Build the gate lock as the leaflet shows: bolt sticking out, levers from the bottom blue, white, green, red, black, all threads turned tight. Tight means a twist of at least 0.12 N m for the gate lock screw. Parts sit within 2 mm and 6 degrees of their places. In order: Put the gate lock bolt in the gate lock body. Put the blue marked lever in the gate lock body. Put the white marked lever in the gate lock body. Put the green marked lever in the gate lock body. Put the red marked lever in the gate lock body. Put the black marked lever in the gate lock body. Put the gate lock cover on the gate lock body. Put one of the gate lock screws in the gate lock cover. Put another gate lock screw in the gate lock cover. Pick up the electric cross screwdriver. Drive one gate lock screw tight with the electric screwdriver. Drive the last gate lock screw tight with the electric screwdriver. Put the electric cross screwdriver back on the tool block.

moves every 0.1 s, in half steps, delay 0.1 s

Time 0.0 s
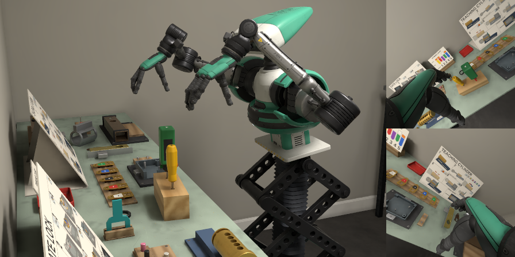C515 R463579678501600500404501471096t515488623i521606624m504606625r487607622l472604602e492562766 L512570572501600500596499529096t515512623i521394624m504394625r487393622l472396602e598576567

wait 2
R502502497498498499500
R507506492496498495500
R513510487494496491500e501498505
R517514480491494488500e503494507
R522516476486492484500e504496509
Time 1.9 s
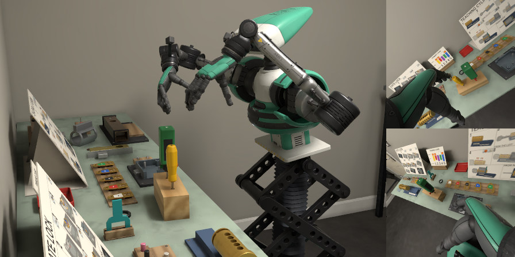C515 R491582652566551445425545452096t515488623i521606624m504606625r487607622l472604602e495561773 L512570572501600500596499529096t515512623i521394624m504394625r487393622l472396602e598576567

R492432467447530437500e508500517
R477428472445532443500e507498511
R461430476446534453500e505498508
R449434480452540464500e503494502
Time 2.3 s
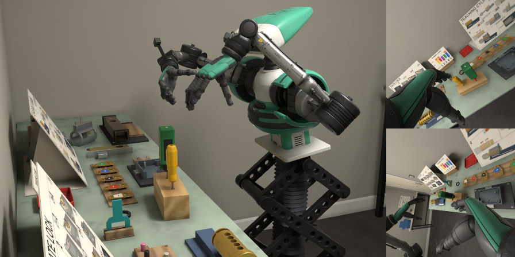C515 R491566644564499423437557446096t515488623i521606624m504606625r487607622l472604602e497560777 L512570572501600500596499529096t515512623i521394624m504394625r487393622l472396602e598576567

R440446487457546474500e503496499
R430458495466554482500e500492496
R420468508478562489500e501488494
R406478527488568488500e502492497
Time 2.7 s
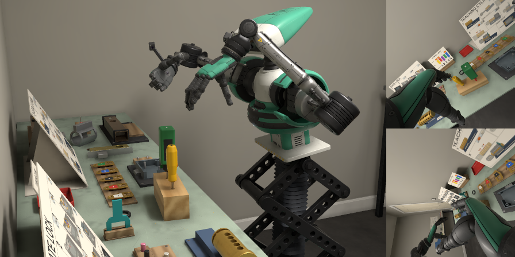C515 R477554640535464413432553450096t515488623i521606624m504606625r487607622l472604602e497559776 L512569572501600500596499529096t515512623i521394624m504394625r487393622l472396602e598576567

R391480553497576486500e507488504
R375478586498582476500e512486512
R370472625495586466500e518488525
R372468664488590455500e520496533
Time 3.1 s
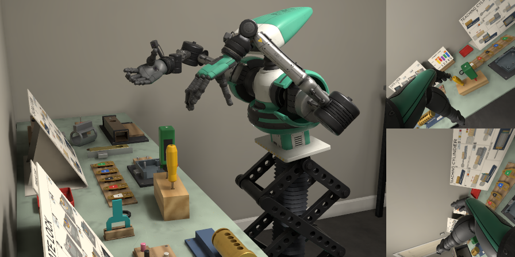C515 R454550650485459410421559486096t515488623i521606624m504606625r487607622l472604602e498556777 L512570571501600500596499529096t515512623i521394624m504394625r487393622l472396602e598576567

R385468701479592450500e528496543
R405472730469594444500
R437480750455596440500
R473496755443596435500
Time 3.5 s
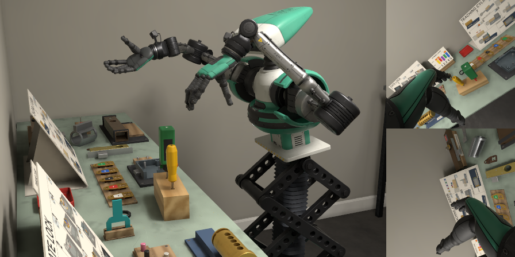C515 R429545689425466443448583520096t515488623i521606624m504606625r487607622l472604602e504556786 L512570572501600500596499529096t515512623i521394624m504394625r487393622l472396602e598576567

R511520750429596429500
R543544718416594426500e541514548
R557556661410586433500e534512537
R551558597412576444500e522512525
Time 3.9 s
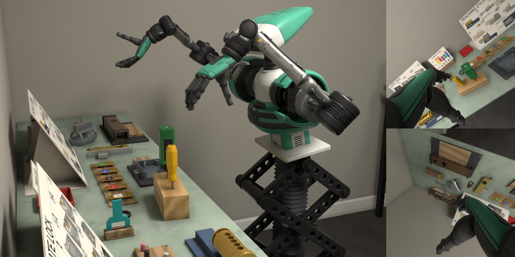C515 R428550739401502511501600494096t515488623i521606624m504606625r487607622l472604602e512559796 L512570572501600500596499529096t515512623i521394624m504394625r487393622l472396602e598576567

R539554547418566455500e512510514
R530548516423560460500e508508510
R523542500430556465500e505512508
R519534488435554468500e501510505
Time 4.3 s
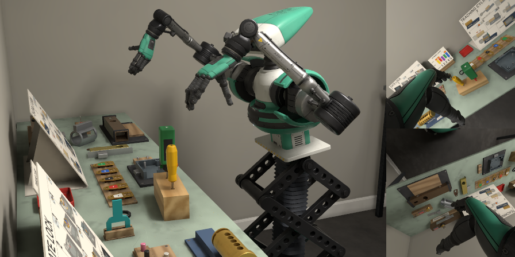C515 R438563753423549540516576437096t515488623i521606624m504606625r487607622l472604602e516561801 L512570572501600500596499529096t515512623i521394624m504394625r487393622l472396602e598576567

R518528483442550469500e501506503
R515522479446548469500e502506504
R514518478451544468500e501508503
R510510476455542470500e499506502
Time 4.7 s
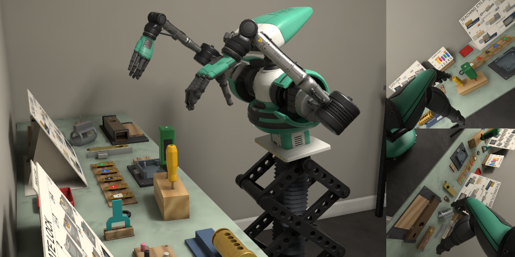C515 R443570750451580536501541409096t515488623i521606624m504606625r487607622l472604602e516563801 L512570572501600500596499529096t515512623i521394624m504394625r487393622l472396602e598576567

R509506477459538471500e501506503
R507504481463534473500e499506502
R506500483466530475500e502502501
R505500484472528476500 Le496504500
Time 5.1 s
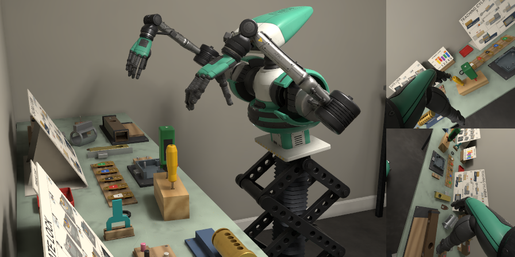C515 R446572745478595520481516403096t515488623i521606624m504606625r487607622l472604602e516564802 L512569572501600500596499529096t515512623i521394624m504394625r487393622l472396602e599575567

R504496486477524479500
R503492488480518483500
R502498492485514486500
R501498494487512490500
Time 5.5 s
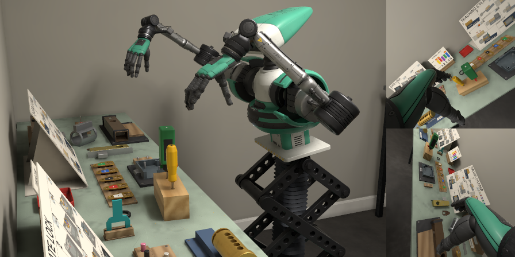C515 R447572741494600506466504406096t515488623i521606624m504606625r487607622l472604602e516564802 L512570572501600500596499529096t515512623i521394624m504394625r487393622l472396602e598576567

R500498496492508493500
hold
hold
hold
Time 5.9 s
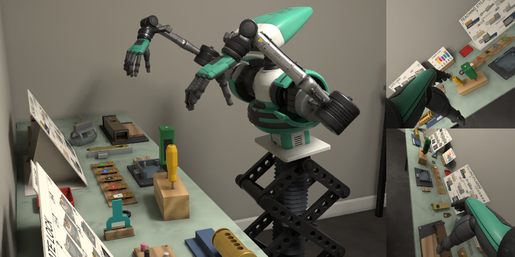C515 R447572740500600500460500408096t515488623i521606624m504606625r487607622l472604602e516564802 L512569572501600500596499529096t515512623i521394624m504394625r487393622l472396602e598576567

hold
Ri501500500r500492501l500499501
Ri502500500m501500500r500462496l502480507
Ri502500500m502500500r502437471l505448499
Rr502446450l507437471
Ri501500500r502472451l505458452
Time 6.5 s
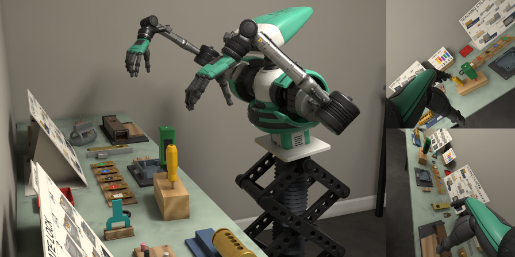C515 R447572740500600500460500408096t515488623i523606624m505606625r488554607l475567608e516564802 L512570572501600500596499529096t515512623i521394624m504394625r487393622l472396602e598576567

Rr501495472
Rl500500484
Rr500501497l501500498
Rl501500498 B502499500
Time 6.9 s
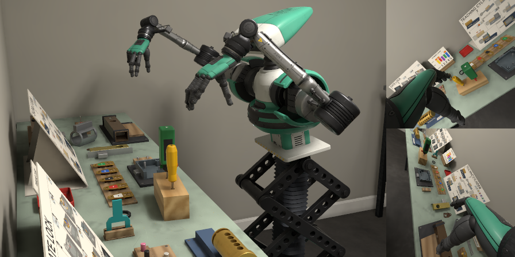C515 R447572740500600500460500408096t515488623i524605624m506606625r490540567l478539562e516564802 L512570572501600500596499529096t515512623i521394624m504394625r487393622l472396602e598576567

Rr500500499 B507495501
B514489503
Rl500500499 B521482504
Rl500500499 B528477505
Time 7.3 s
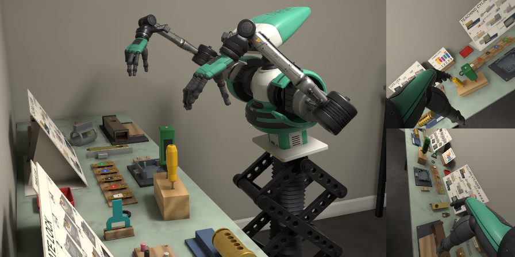C515 R444571741499600500461500408096t515488623i524605624m506606625r490540566l479539561e513564803 L509569572500600500595500530096t515512623i521394624m504394625r487393622l472396602e596576568

B534473506
B538470508
B541467508
B542466508
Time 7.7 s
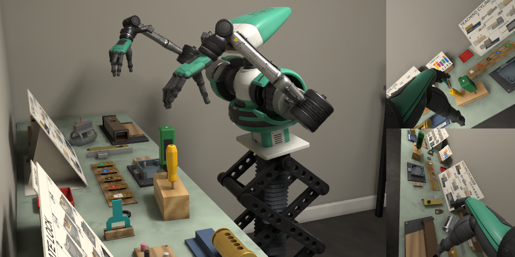C515 R426572745500600500463500407096t515488623i524605624m506606625r490540566l479539560e496564808 L494570578501600500595499532096t515512623i521394624m504394625r487393622l472396602e583576574

B542467508
B539469508
B536472507
B530475505
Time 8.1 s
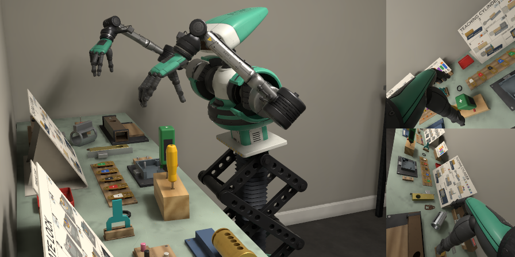C515 R405572750500600500465500406096t515488623i524605624m506606625r490540566l479539560e474564813 L477570584501600500594499534096t515512623i521394624m504394625r487393622l472396602e566576582

B524480504
B517486503
B510493502
hold
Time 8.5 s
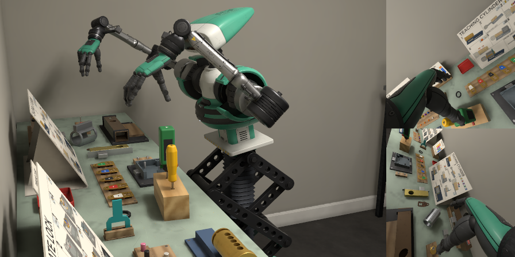C515 R393572752500600500466500406096t515488623i524605624m506606625r490540566l479539560e460564817 L467569587501600500594499535096t515512623i521394624m504394625r487393622l472396602e555576586

hold
hold
hold
hold
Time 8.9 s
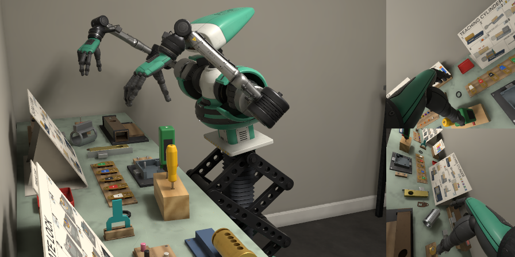C515 R394571751500600500466500406096t515488623i524605624m506606625r490540566l479539560e459564817 L468569586500600500594499535096t515512623i521394624m504394625r487393622l472396602e554576587

hold
hold
hold
hold
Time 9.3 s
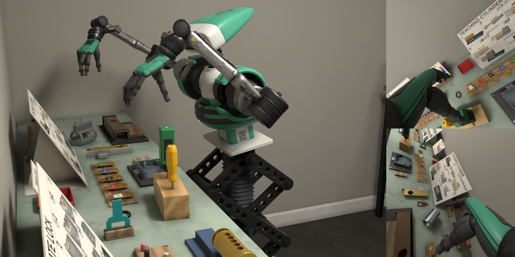C515 R394572752500600500466500406096t515488623i524605624m506606625r490540566l479539560e459564817 L468570587501600500594499535096t515512623i521394624m504394625r487393622l472396602e554576587

R500500500
R497502501t500503501i500494501m500497500
R492508502502500501500t500509501i500488501m500491500
R483516503502500504500t500512501i500486501m500488500
